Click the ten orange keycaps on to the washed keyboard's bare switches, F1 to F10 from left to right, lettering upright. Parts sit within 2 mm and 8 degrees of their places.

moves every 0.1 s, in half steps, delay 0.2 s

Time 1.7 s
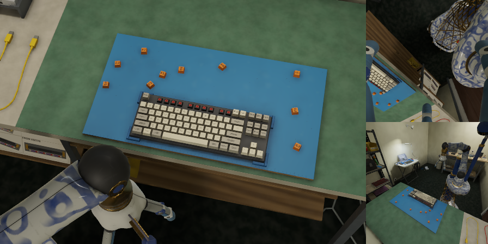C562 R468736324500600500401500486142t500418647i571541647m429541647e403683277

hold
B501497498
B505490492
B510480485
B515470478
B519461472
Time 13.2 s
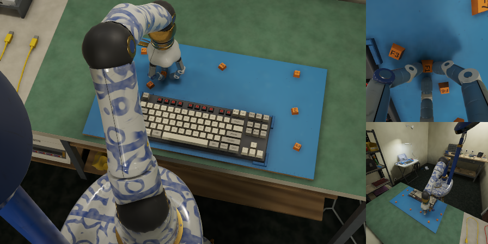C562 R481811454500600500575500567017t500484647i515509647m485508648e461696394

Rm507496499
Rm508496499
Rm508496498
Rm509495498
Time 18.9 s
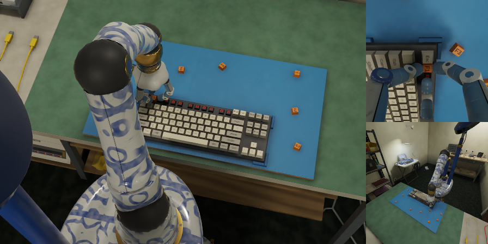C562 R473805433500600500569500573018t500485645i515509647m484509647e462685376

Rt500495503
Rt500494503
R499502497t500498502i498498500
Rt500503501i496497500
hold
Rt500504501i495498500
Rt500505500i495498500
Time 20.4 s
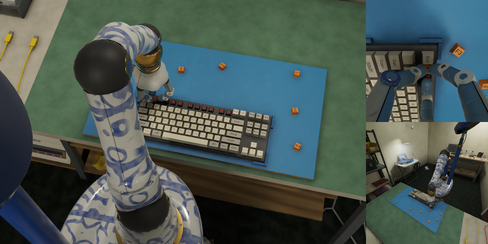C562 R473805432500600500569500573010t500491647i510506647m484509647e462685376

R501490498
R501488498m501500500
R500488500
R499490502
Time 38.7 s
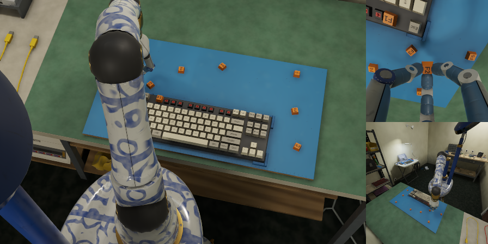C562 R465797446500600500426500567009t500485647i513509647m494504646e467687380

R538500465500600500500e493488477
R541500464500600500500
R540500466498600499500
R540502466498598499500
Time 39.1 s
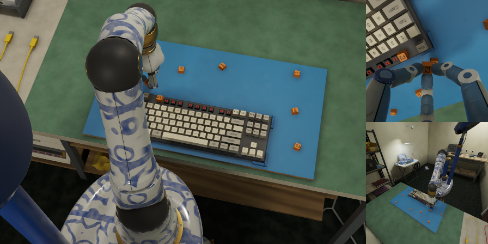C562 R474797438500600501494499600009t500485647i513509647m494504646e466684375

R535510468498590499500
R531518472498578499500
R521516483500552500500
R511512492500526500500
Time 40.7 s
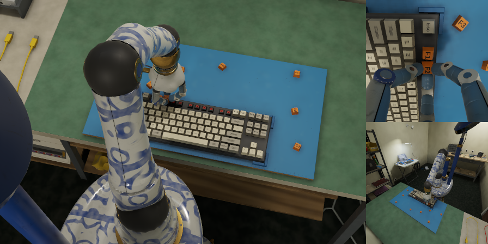C562 R483804430500600500568500574009t500485647i513509646m494504646e466684375

hold
Rt500502499i497497499m501499500
Rt500501500i499500500m501500500
Rt500499500i501500500m499501500
Rt500498500i501501500m498501500
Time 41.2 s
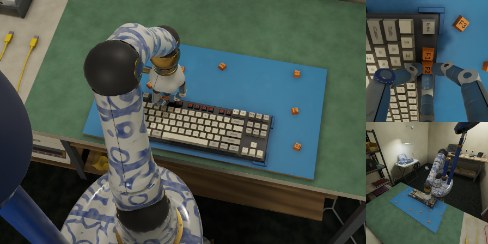C562 R483804430500600500568500574009t500485647i513509647m494504647e466684375

Rt500497500i502501500m498501500
Rt500497500i503501500m497502500
Rt500495500m497502500
Rt500495500
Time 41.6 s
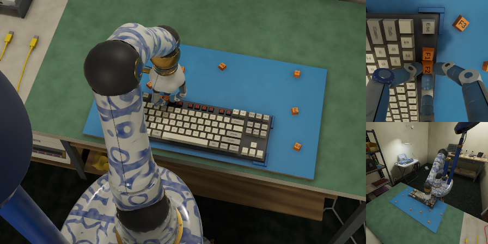C562 R483804430500600500568500574014t500483647i515510647m492506647e466684375

Ri499500500
Rt500495501
R501498498
R501496498t500495502
R501492498
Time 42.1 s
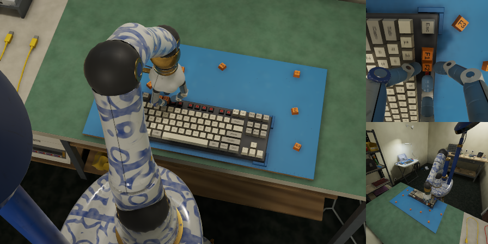C562 R484804430500600500568500574018t500481646i516510647m489507647e467684374

R498488499
R500486500t500500501m498501500
R500488500t500504500i501499500m495502500
R500490500t500504499
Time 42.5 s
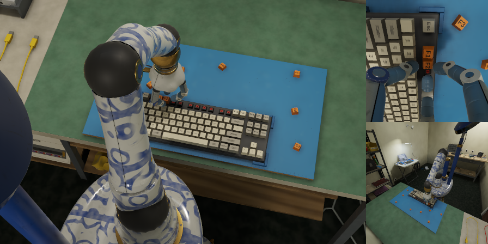C562 R483801430500600500568500574020t500477647i515510647m489507647e467683373

Rm496502500
hold
hold
hold
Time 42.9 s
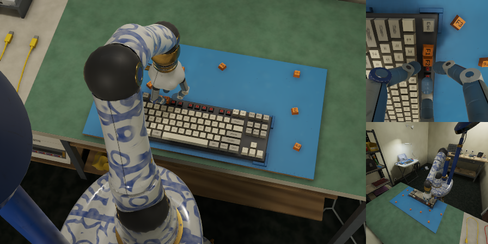C562 R483800430500600500568500574021t500481646i516509647m484509646e467683372

R503500508
R505500513
R506504516
R506510516
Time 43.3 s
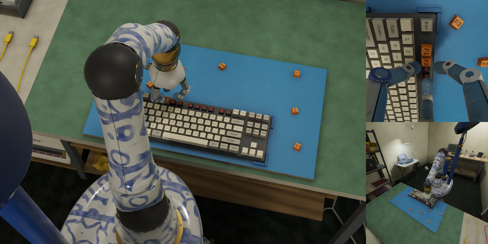C562 R484800432500600500568500574021t500481646i516509647m484510646e467683373

R504514511
R502514505
R500514500
R500514500
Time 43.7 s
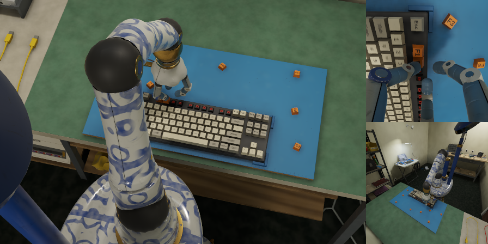C562 R485803434500600500568500574021t500481646i516509647m484510646e467685377

R500518500
R502520501t500499502
Rt500498503
R503518504t500496504
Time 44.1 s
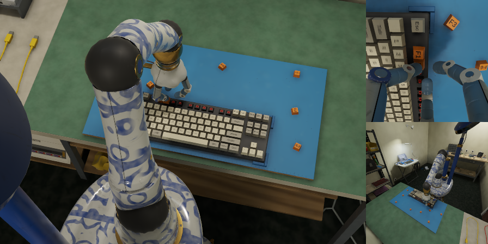C562 R484804433499600500567501574020t500484644i516509647m484510646e467685378

hold
Rt500495504
R503516504t500493504i501501500m499500500
R503504504t500492504
R503490504502500496500t500492504
R498484504502494496500t500492503
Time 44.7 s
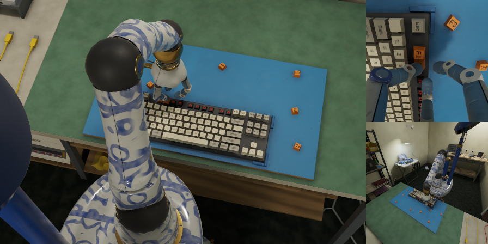C562 R485803434499600499568501574022t500481647i517510647m483510647e467685377

R493484506501486498500t500498500
R483486517500466500500t500503498
R473488529500442500500t500504498
R463496538502422501500
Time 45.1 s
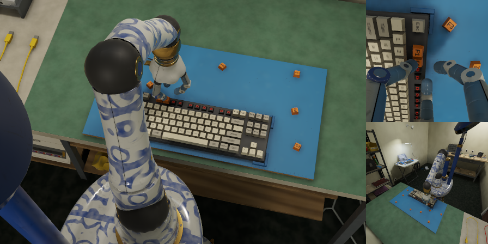C562 R483800436500600500557500582026t500477648i517510647m483510647e467685376

R459506540502412501500
R463518538500418500500e491518533
R468524531500434500500
R479520521502456501500t500501500
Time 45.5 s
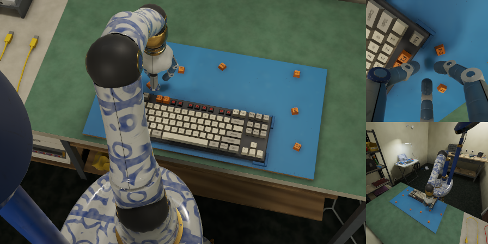C562 R475801444500600500498500600024t500479647i517510647m483510647e466687382

R490512511502478501500
R496506503500492500500
hold
hold
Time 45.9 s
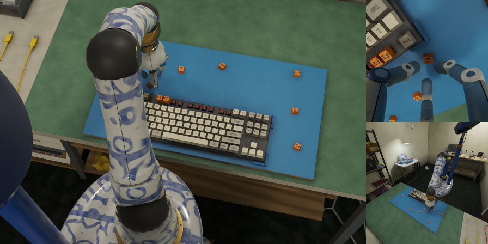C562 R472804447500600500477500597023t500480647i517510647m483510647e465690385

hold
R501512503
R501524503
R501528503
R500524500
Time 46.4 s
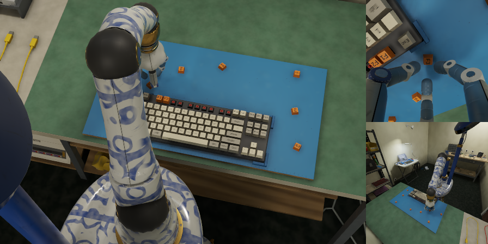C562 R472806448500600500477500597023t500480647i517510647m483510647e465691387

R500518500
R500512500
hold
hold
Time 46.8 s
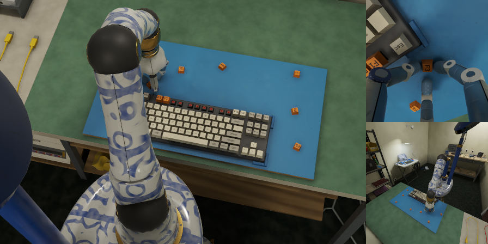C562 R472811448500600500477500597023t500480647i517510647m483510647e465692389

Rt500505500i496497500m504498500
hold
Rt500506500i495497500m504498500
R503504499500500500500t500506500i495496500m504497500
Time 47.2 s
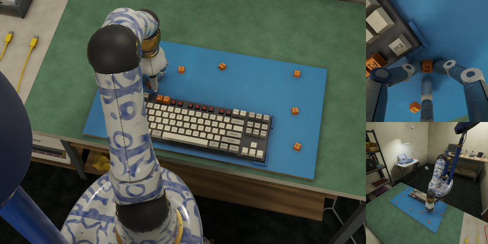C562 R471811448500600500477500597019t500483647i516510647m485508647e465692389

Rt500501500i499499500m504498500
Rt500500499i499499499m504497500
Rm505497500
Rm505497500
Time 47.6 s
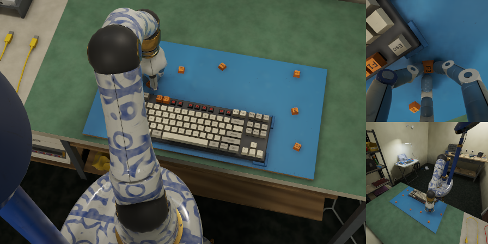C562 R471811448500600500477500597014t500485647i516510647m490505647e465692389

Rm505497500
Rt500502499i497498498m502499498
Rt500504498i495497497m503498497
hold
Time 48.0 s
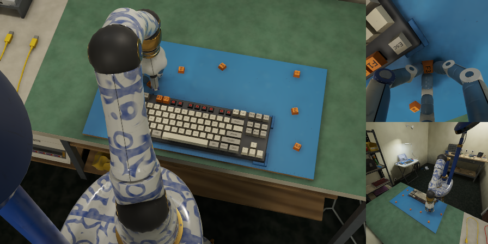C562 R472811448500600500477500597011t500485647i516509647m494504647e465692389

R498500499i496497499m502498499
R498494499t500503499i497496499
R504480497500504500500
R509462491500514500500
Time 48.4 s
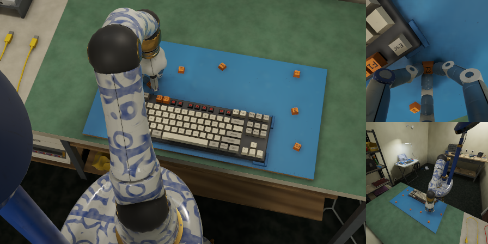C562 R472811448500600500477500597009t500486646i514509646m494503646e465692389

R520452476500534500500
R534452461500560500500
R545462450500578500500
R553478443498588499500
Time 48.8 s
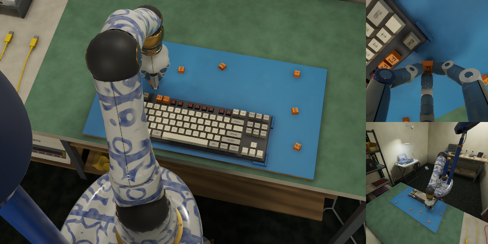C562 R476801443500600500503500600009t500486646i515509646m494503646e466687380

R548494445498584499500
R538508456498568499500
R527514471498546499500t500504498i497496498m500499499
R514512484498524499500
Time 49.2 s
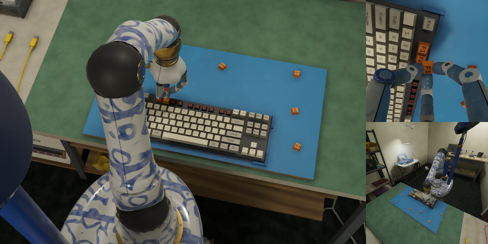C562 R486799431500600500560500580009t500486646i515509646m494503646e468683373

R505508494500508500500
hold
hold
hold
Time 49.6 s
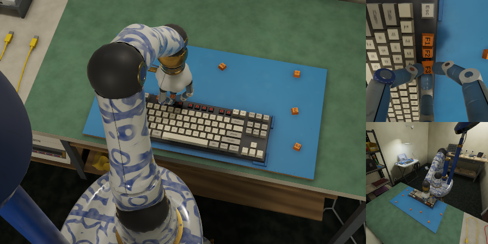C562 R488801429500600500569500573009t500486646i515509646m494503645e468683373

R500504500498504499500
R500508500498506499500
R500510500500504500500
R500508500
R500506500
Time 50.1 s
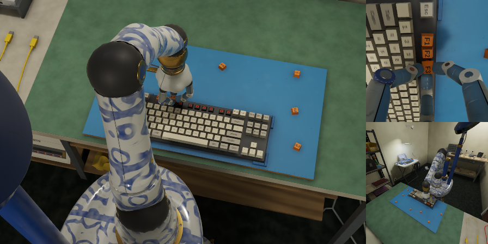C562 R488803429500600499570500571009t500486646i515509646m494503645e468684374

hold
hold
hold
Rt500502499i498498499
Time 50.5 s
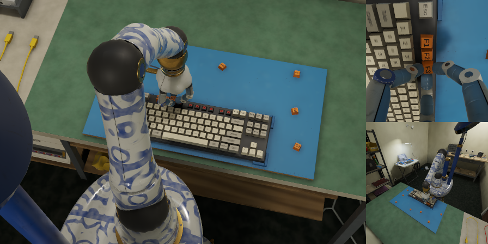C562 R488804429500600500571500571009t500486646i515509646m494503645e468684375

Rt500501500i499500500m501500500
Rt500499500i501500500m499501500
Rt500498500i502501500m498501500
Rt500497500i503501500m497501500
Rt500497500i503501500m497502500
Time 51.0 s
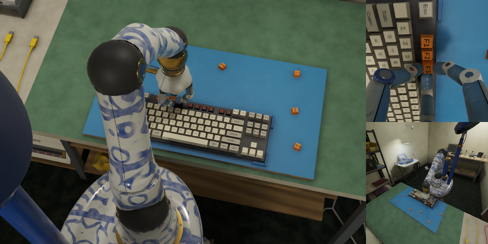C562 R488804429500600500571500571011t500485646i516510647m493504645e468684375

Rm495503501
Rt500498500i501500500m492505501
Ri499499500
hold
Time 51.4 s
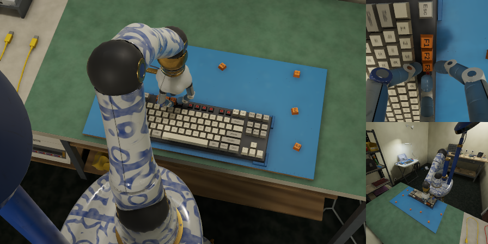C562 R488804429500600500571500571020t500482646i518511647m487507646e468684375

hold
R501496498t500498501
R501492498
R500488500
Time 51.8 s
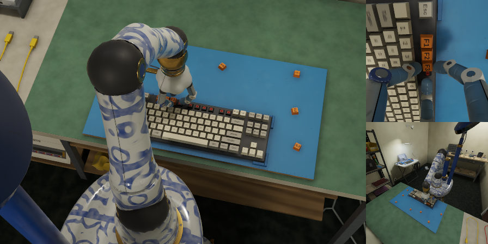C562 R488803429500600500571500571022t500481646i517510647m484509646e468684374

R499486502
R500486500
R500490500
hold
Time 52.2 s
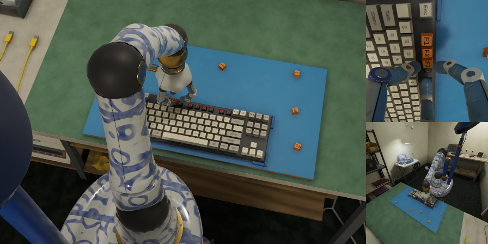C562 R488801429500600500571500571023t500480647i517510647m484509646e468683372

hold
hold
R504500506
R507500512
R508504517
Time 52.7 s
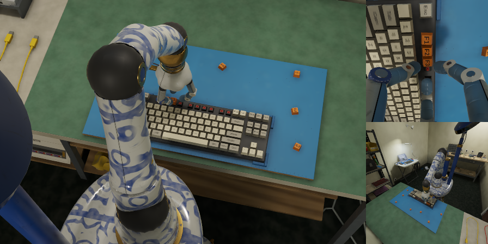C562 R488800429500600500571500571023t500480647i517510647m484509646e468683373

R508508517
R505512509
R503514504
R500514500
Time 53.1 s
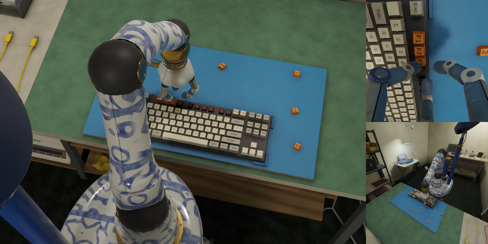C562 R490802433500600499571500571023t500480647i517510647m484509646e468685376

R500514500
R500518500
R501520503
R501520503
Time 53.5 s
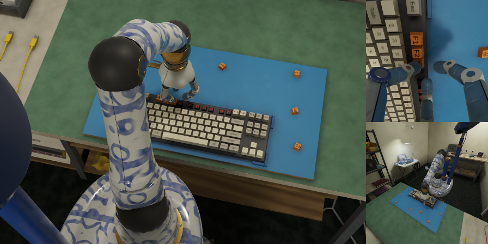C562 R490803432500600499571501571022t500482646i517510647m484509646e468685378

hold
Rt500497503
Rt500496503
R503516504t500495504m499501500
R503502504
R503488504t500494504
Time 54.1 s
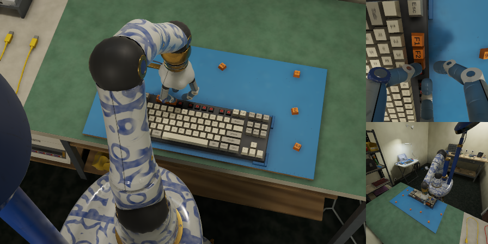C562 R489804432499600499571502571021t500483645i517510647m483509646e468685378

R503484504
R506482505503504499500t500499500
R521480516501510498500t500502499
R540480532500518500500t500503498e499510522
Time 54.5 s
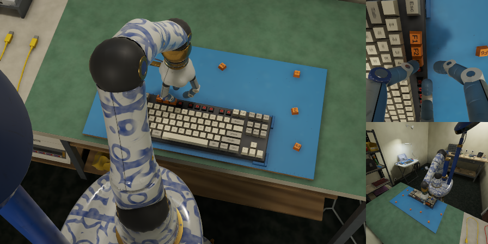C562 R490800433500600500571500570026t500477648i517510647m483510646e469684376

R562488551500526500500
R580496566500534500500
R586508571500538500500
R586518571501538498500
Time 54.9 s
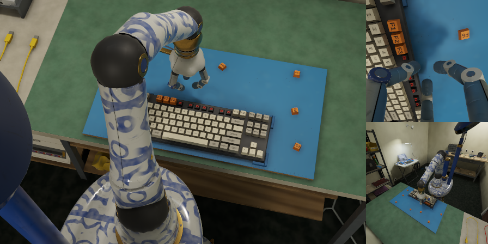C562 R503798444500600499584501555024t500480647i517510647m483510646e470689385

R577526562503534499500
R563528549503526499500
R540522532503516499500
R519512516503508499500
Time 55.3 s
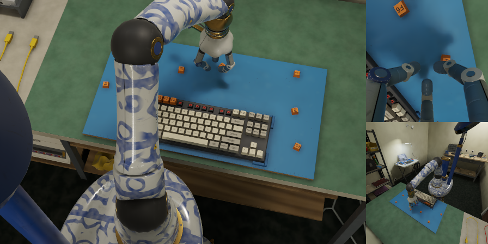C562 R520802457500600499595501532024t500480646i517510647m483510646e477701400

R506504505
hold
hold
R500500500500502500500
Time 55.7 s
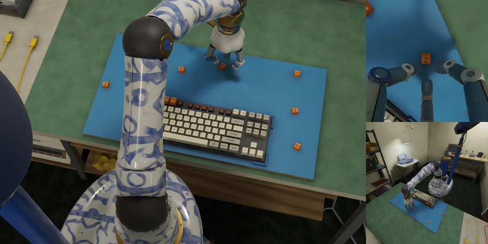C562 R523804459500600500596500529024t500480646i517510647m483510646e478704402

R500500500
hold
R498502499
R499514497
R497524496
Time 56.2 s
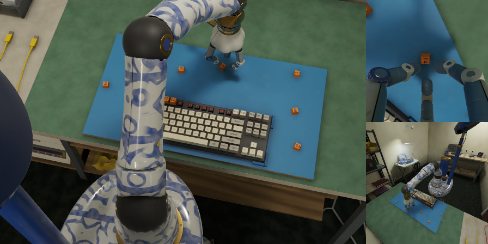C562 R523804459500600500596500528024t500480646i517510647m483510646e478704403

R497528496
R497526496
R501520498
R501512498
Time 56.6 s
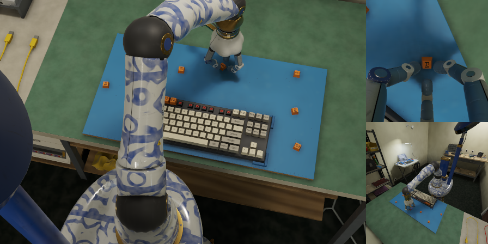C562 R522809459500600500596500528024t500480646i517510647m483510646e479706404

R500506500
Ri500501500
hold
hold
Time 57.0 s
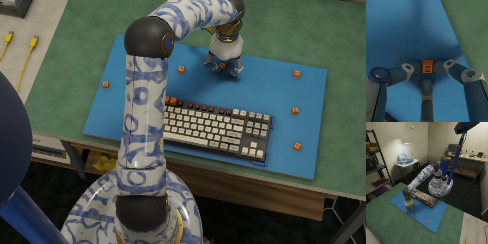C562 R522811459500600500596500528023t500481646i517510646m483510646e479706404

Rt500504500i496498500m503498500
hold
Rt500505500
Rt500505500i495498500m504498500
Rt500505500i495498500m504498500
Rt500499500i499500500m504498500
Rm504497500
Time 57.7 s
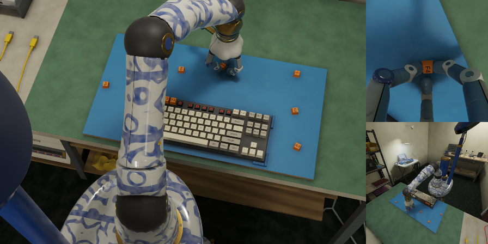C562 R522811459500600500596500528017t500485647i516509647m485508647e479706404

Rm504498500
Rm505498500
Rm505497500
Rm505497500
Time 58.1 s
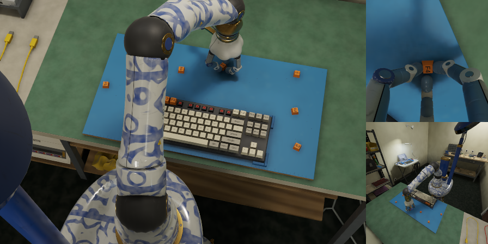C562 R522811459500600500596500528016t500484647i517509647m489506647e479706404

Rm505497500
Rm505496500
Rt500504499i495497498m505497497
R494506499t500505498m505496496
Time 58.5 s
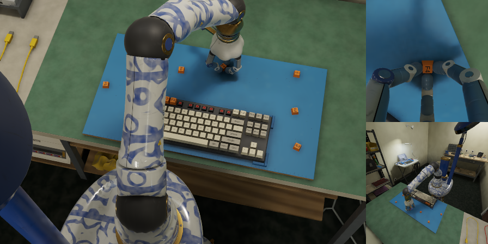C562 R523811458500600500596500528013t500484647i516509647m492505648e479706404

R489500495500498500500i495497498
R478484481500490500500m503498499
R461466460500480500500i496496498m502499499
R442454440500470500500i496496498
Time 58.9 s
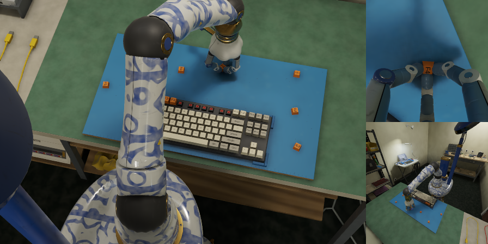C562 R521811457501600500595500530009t500486646i514509646m494503646e477703402

R428450427499462502500
R423458420499460502500
R422472417497460501500
R430490428497464501500
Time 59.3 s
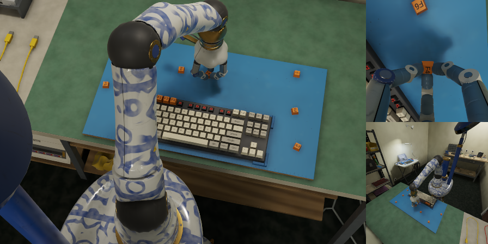C562 R507801444500600501585499552009t500486646i514509646m494504646e471689385

R447508444497472501500
R464516463497482501500
R483512483498490499500
R494506493i496495498
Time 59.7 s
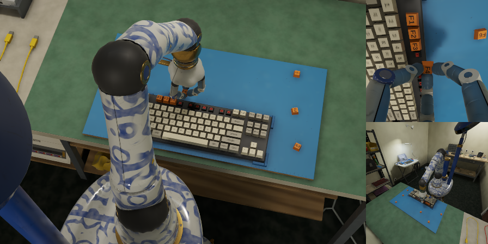C562 R494800429500600501571500571009t500486646i514509646m494504646e470683373

R499502497499500502500
hold
hold
hold
